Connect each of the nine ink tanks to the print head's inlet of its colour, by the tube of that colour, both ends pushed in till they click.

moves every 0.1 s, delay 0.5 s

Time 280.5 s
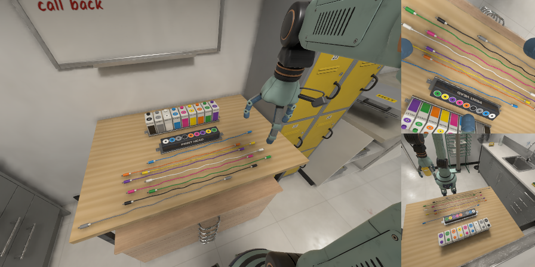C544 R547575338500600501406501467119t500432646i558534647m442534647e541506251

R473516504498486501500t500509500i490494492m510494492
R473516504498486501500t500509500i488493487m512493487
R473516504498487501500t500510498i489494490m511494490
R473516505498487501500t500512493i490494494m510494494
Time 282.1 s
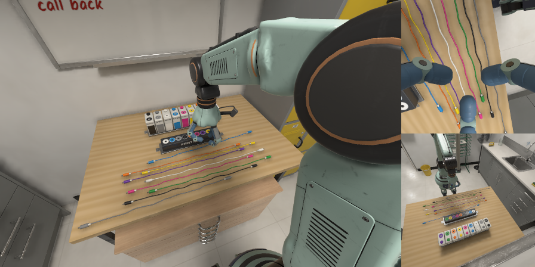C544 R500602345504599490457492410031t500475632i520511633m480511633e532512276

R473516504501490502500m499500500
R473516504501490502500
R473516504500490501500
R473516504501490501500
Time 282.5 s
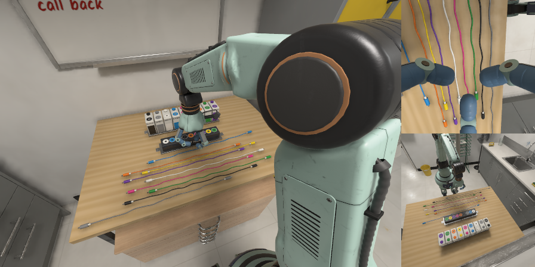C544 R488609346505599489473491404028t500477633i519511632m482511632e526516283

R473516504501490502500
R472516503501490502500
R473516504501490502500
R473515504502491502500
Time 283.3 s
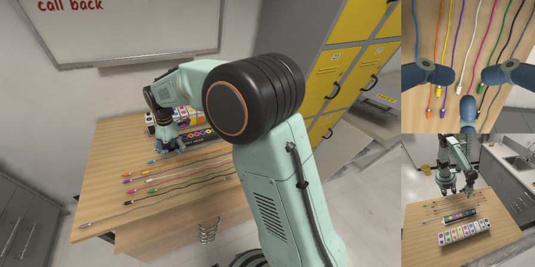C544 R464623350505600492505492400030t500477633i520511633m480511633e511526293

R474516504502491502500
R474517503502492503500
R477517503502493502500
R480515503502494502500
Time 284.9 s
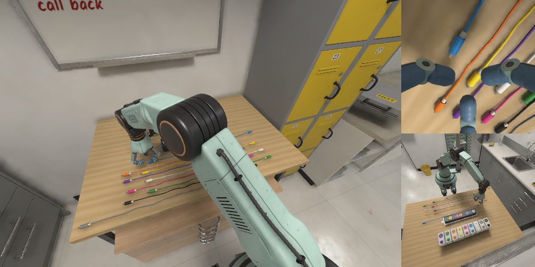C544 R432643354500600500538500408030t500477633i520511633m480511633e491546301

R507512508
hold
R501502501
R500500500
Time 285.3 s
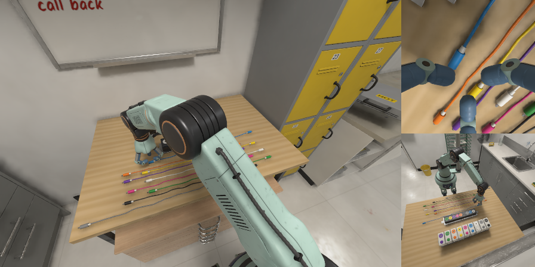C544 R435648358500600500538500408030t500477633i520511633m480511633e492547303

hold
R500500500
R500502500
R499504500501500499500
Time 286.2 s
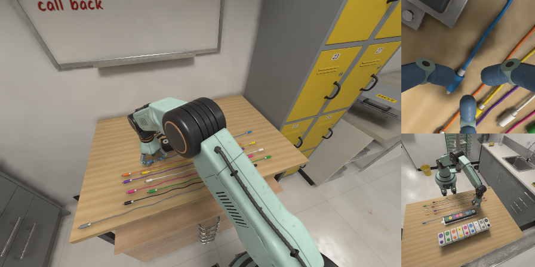C544 R438653361500600500538500407030t500477633i520511633m480511633e492550306

R500505500
R500505500
R500505500
R500504500
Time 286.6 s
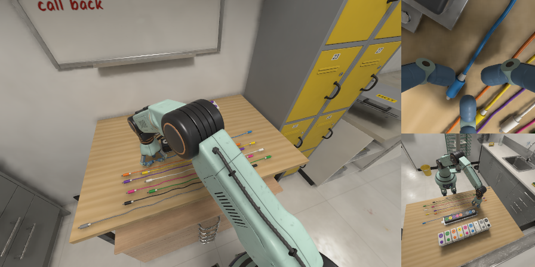C544 R437656361500600500537500407030t500477633i520511633m480511633e491552306

R500504500
R500503500
R500503500
R500503500
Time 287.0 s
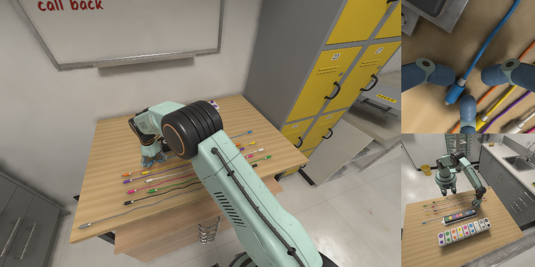C544 R437658361500600500537500407030t500477633i520511633m480511633e491553307

R500503500
R500500500
hold
hold
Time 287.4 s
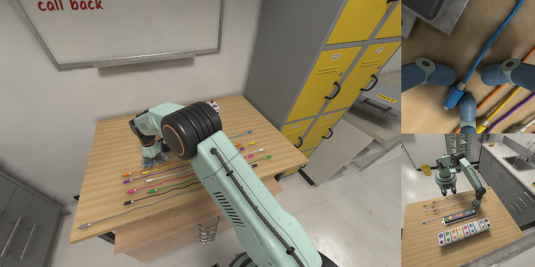C544 R437659361500600500537500407030t500477633i520511633m480511633e491553307

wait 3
R500500499t500505500i496498500m504498500
R501500499t500504500i497498500m503498500
Rt500502499i496498498m504498498
R500501500t500504498i493496496m506497497
R500501500t500503498i495497497m505498497
Rt500503501i497499501m503499501
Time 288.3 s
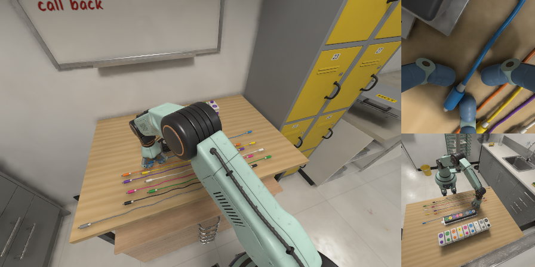C544 R437660361500600500537500407029t500477632i520511633m480511632e490554307

Rt500502502i498499503m502499503
Rt500503502
Rt500504501i497498501m503498501
Rt500499500i496497500m499500500
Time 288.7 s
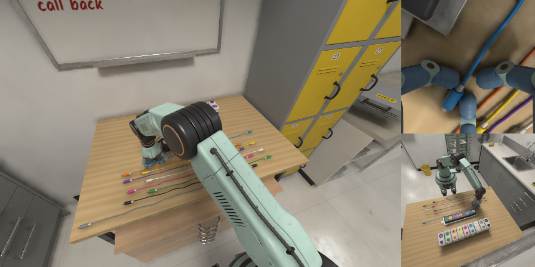C544 R438660361500600500537500407017t500482631i514508630m486508631e490554307

Ri495497500
Ri495497500
Ri495497500
Ri495497500
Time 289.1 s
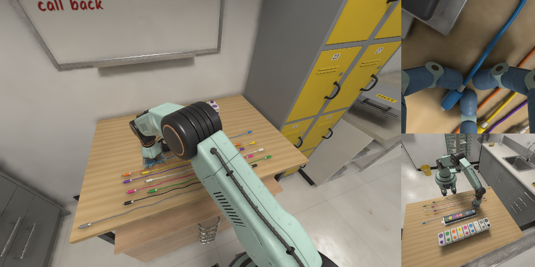C544 R438660361500600500537500407012t500485633i511507633m488508633e490553307

Ri495497500
Ri497499500
Rt500503498i498499497m503498498
Rt500506497i495497495m506496496
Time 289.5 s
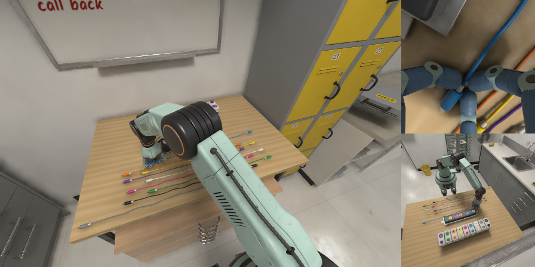C544 R438660361500600500537500407010t500484633i507504633m487508633e490553307

Rt500507497i494496494m508495495
Rt500505498i495497496m505497497
Rt500503499i497498498m502499499
Rt500502499m501499500
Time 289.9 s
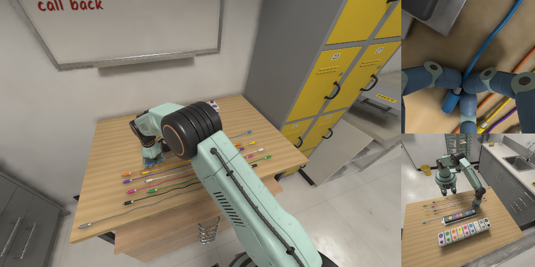C544 R438660361500600500537500407007t500484633i503501633m487508633e490553307

hold
R500499500
R501493501501499499500
R502485502502497497500t500503499
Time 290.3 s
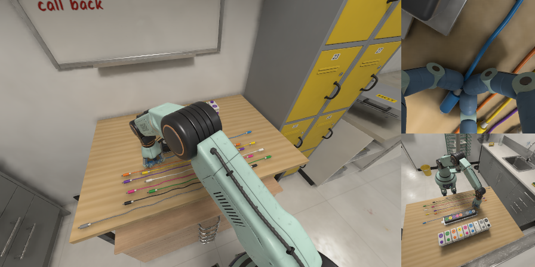C544 R438660361500600500537500407003t500486632i502502632m491506631e490554307

R504472504504494493500
R507461508506490488500
R512456513510487481500m502498499
R517457518512486475500t500504498i496497497m503498498
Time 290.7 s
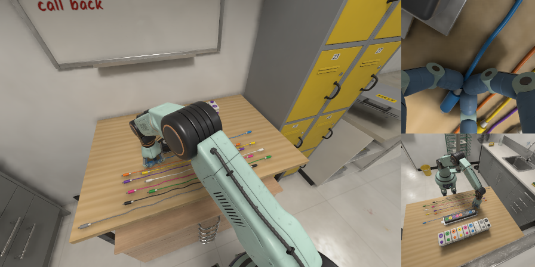C544 R438659361501600501537500407003t500486632i502502632m490506632e491553307

R523464524513489472500i495496496m504497497
R529473529514492469500t500505498i494496496m505497497
R533484532514496468500t500505497i493495495
R532493531513499469500t500506497i493495494m506496496
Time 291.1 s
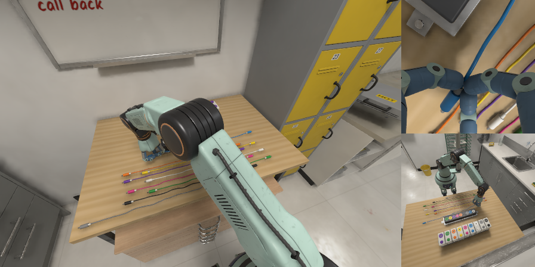C544 R441646364514599509548501412003t500486632i502502632m490506632e491550304

R526502528511500473500i492495494
R519509522509501479500
R511511514506501487500
R505510508503500493500
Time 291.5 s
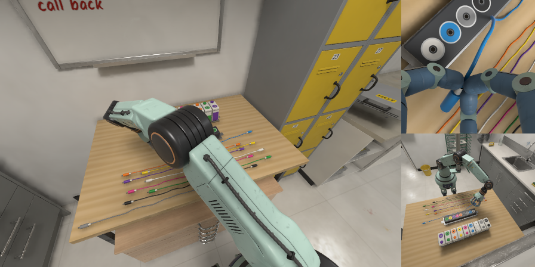C544 R453631375550581532560494420003t500486633i502502633m491506631e486553302

R502506503t500504498i494496496m504497498
Rt500503498i496497497m502498499
hold
hold
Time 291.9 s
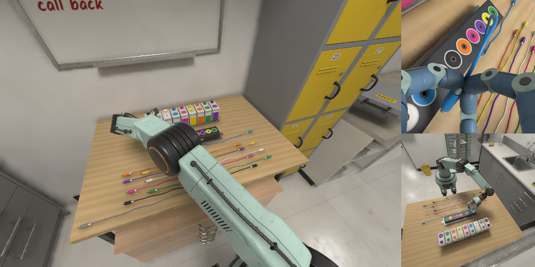C544 R464631386574553541555486418002t500487633i502502633m491506631e480568306

hold
hold
R499501503
R498503505
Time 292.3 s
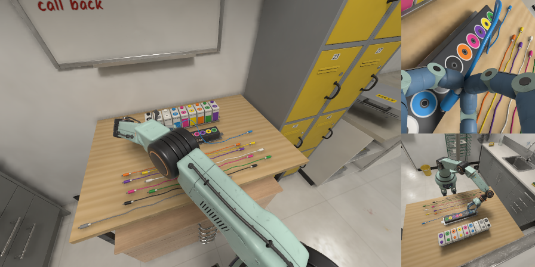C544 R465633388576550542555485418003t500486633i502502633m491506632e479573307

R498504506t500503498
R498504506
R498504506
R498504505
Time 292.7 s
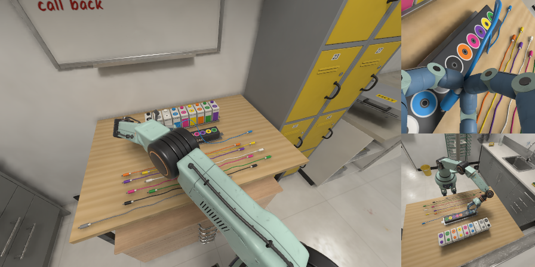C544 R464633388576550542555485418003t500486633i502502633m491506632e479573307

R498504504
R499506503
R500507502
R500507500
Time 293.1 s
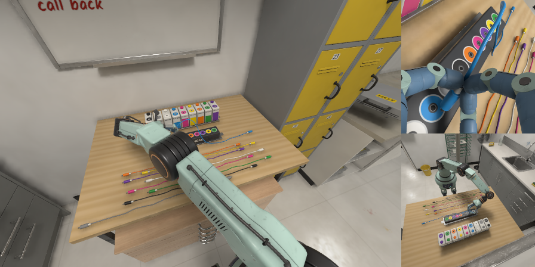C544 R464635390576550542555485418003t500486633i502502633m491506632e478578309

R498505498501500502500
R495504495501500505500
R493504494501500506500t500504498i495497496
R493504494501500506500m502497498
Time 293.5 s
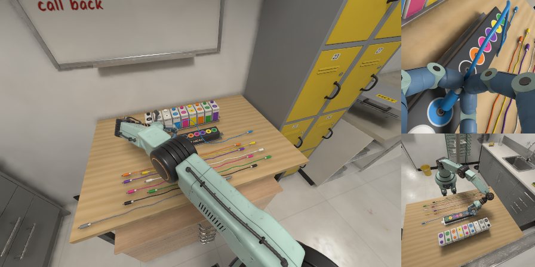C544 R463637392576550542555485418003t500486633i502502633m491506632e478583309

R494503494502499506500t500505497i492496494m503497497
R495502493502500506500
R494503493501500506500t500506496m503496497
R494504494500500505500
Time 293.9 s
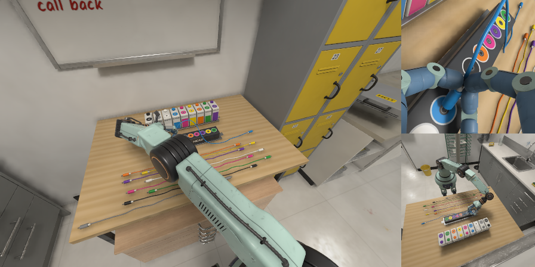C544 R462638391574553542555489418004t500486633i504502634m492506632e478581309

R496505495500500503500
hold
hold
hold
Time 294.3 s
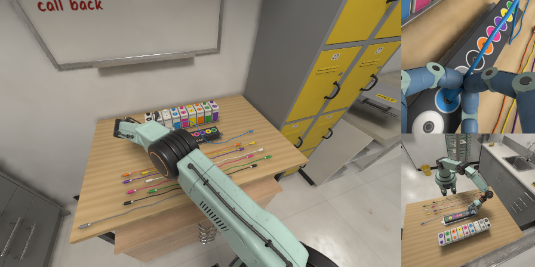C544 R460638389569557544556497417003t500485634i503502634m492507631e478574308

R498509498498500500500t500510494i488493490m508494494
R498511497497500500500m509493493
R498514498t500511493i487492489
R499517498i486492488m510493492
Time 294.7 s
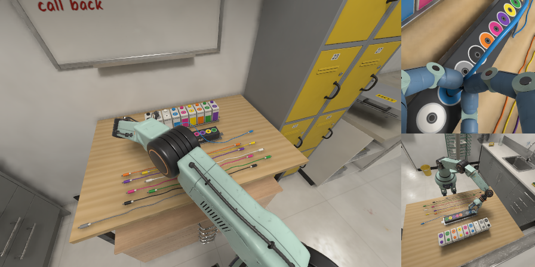C544 R459638389566560545556500417003t500485633i503502633m492506631e479571307

R499519498t500512493i486491488
R500518498t500512493i486491488m511492491
R500518499i485490487m511491490
R500517499
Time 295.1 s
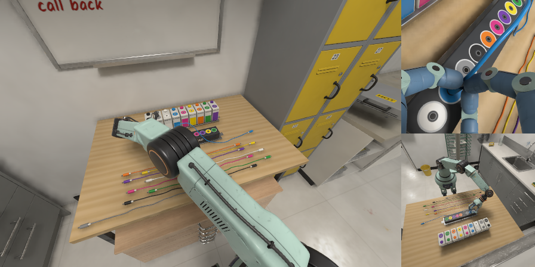C544 R458638388566560544556499417003t500486633i503502633m492506631e479572307

R500509499t500513492i484490485m512490489
R501501500
R501499500t500515491i483489484m514490488
hold
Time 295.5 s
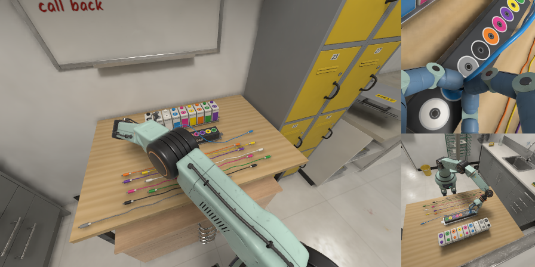C544 R458640388566560545556500417003t500486632i503503632m493507631e478573308

Rt500515490i482488482m515489486
Rt500516489i481488481m516489485
Rt500517488i481488480m516489484
Ri480487479m517489483
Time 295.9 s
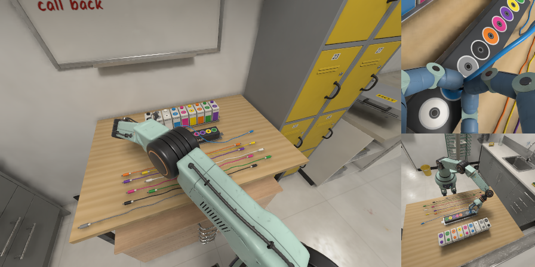C544 R458639388566561544556499417002t500486633i503503633m492506631e479572307

hold
Rt500518487i479487478m518488482
Rt500519486i479486476m519488481
hold
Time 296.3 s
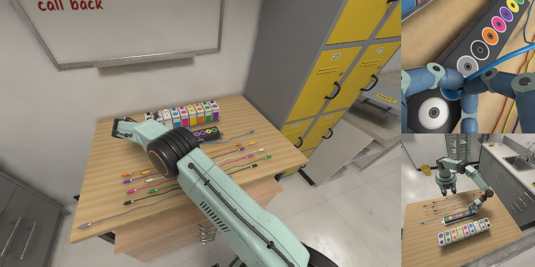C544 R458639388566561544556498417002t500486633i502502633m492506632e479572307

Rt500519485i478486475m520487480
Rt500520485i477486474m520487479
Rt500520484i477485473m521486478
hold
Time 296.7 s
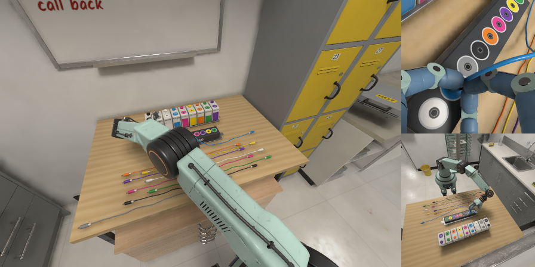C544 R458639388566561544556498417002t500486633i502502633m492506632e479572307

Rt500521484i476485472m521486477
hold
R501499500t500514489i484490482m514490485
Rt500501496i502500494m500498495
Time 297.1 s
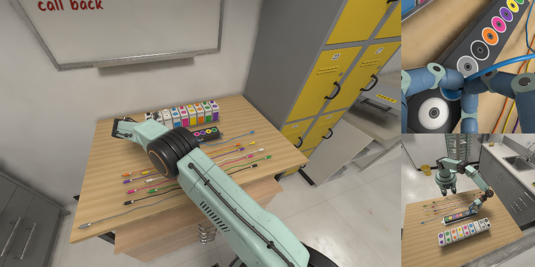C544 R458639388566561544556498417002t500486633i502503633m492506632e479572307

R501498499t500492500i516508499m489505500
R500497499t500490500i519510500m488506501
R499496499t500491501i519510502m490506503
R499497499t500496500i508504502
R498493498500501501500t500500499i501501501m498501501
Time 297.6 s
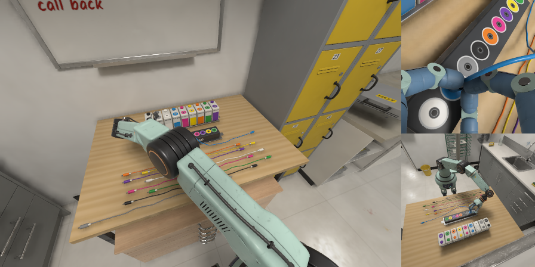C544 R458639388566561544556498417002t500486633i502502633m492506632e479572307

R499488496501503504500t500501500
R507483495504509508500
R517479496507515513500i499499500
R530480499509523517500
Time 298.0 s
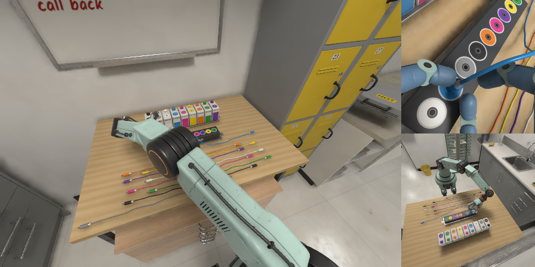C544 R458638387566561544556498417027t500477633i519511632m482510632e479571307

R541483500511530520500
R547488502512534521500
R550492504513537521500
R550495505513538520500
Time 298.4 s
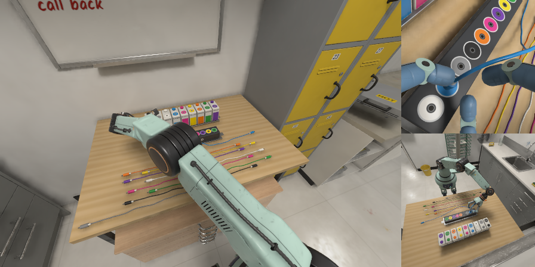C544 R459633386565564541551504414030t500477632i520512633m480511633e481566306

R549496504513538518500
R548496504512539516500
R548495504512540516500
R546496504512540514500
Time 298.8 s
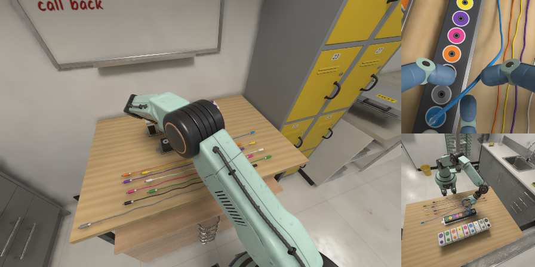C544 R475626385559577526507528404029t500477633i520511633m480511633e494551307

R545496504512541513500
R544497504511541513500
R544497503510541512500
R545499503510542511500
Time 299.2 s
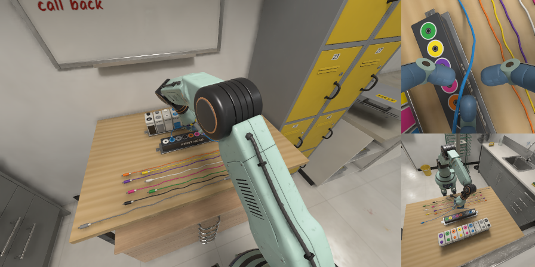C544 R497625387546588512445539426029t500477633i520511633m480511633e510540309

R543503503509542510500
R539510503507542510500
R537517503506542510500
R531526503504542509500
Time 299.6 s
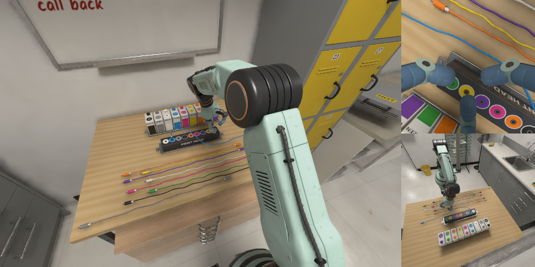C544 R517623389530595505407531481029t500477633i520511633m480511633e524533308

R525532502502540509500
R518532501501533507500
R513528501501525505500
R507520501500515503500
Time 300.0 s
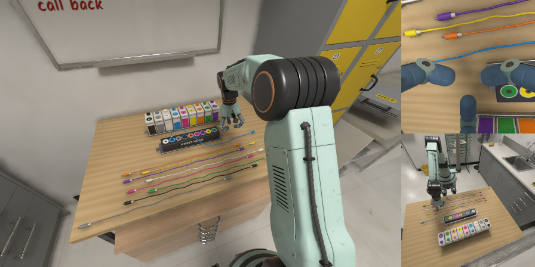C544 R535625390516599502412513545029t500477633i520511633m480511633e535531308

R504511500500507502500
R501505500500503501500
hold
hold
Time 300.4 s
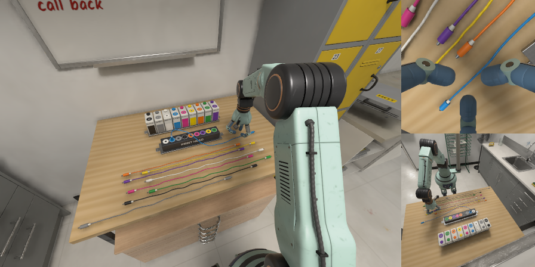C544 R546638391504600500451501587029t500477633i520511633m480511633e542535313

hold
R496507499
R491515499500501500500
R486523500
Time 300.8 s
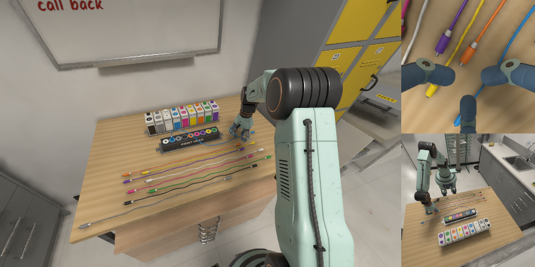C544 R549644391500600500466500594029t500477633i520511633m480511633e544537316

R485528500500501500500
R490525500
R496517500t500506500i495497500m505497500
R499512499t500501499i499499499m501499499
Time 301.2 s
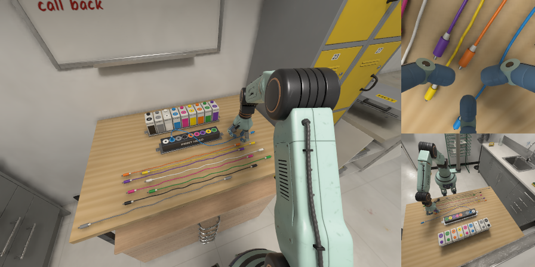C544 R547646391500600500466500594029t500477633i520511633m480511633e544538316

R500508499t500502499i496498498m504498498
R500505500t500504500i496498500m504497500
R500504500t500508501m503498501
Rt500503501i497498501m503498501
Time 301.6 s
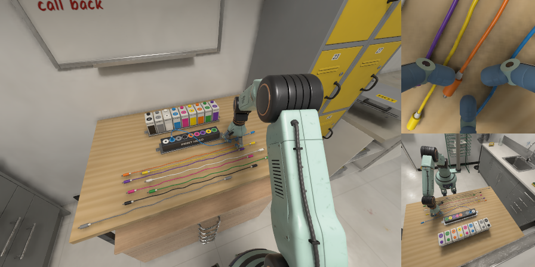C544 R542656391500600500467500594029t500477633i519511633m480511633e542542320

R500501500t500504500i496498500m504498500
Rt500500499i498499499m502499499
Rt500503498i496498497m505498497
Rt500505497i494496496m507496496
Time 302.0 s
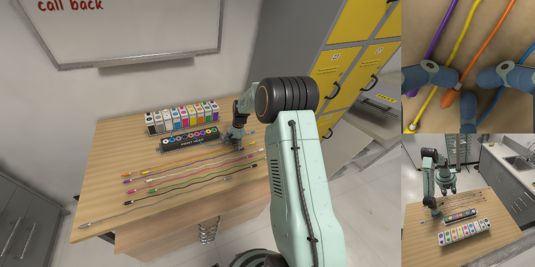C544 R542660391500600500467500594019t500482632i515509632m485509632e541544321

Rt500506497i494496496m507496496
Rt500504498i496498498m504497497
Rt500502500i499499500m499499500
Rt500501500i500500501m498499501
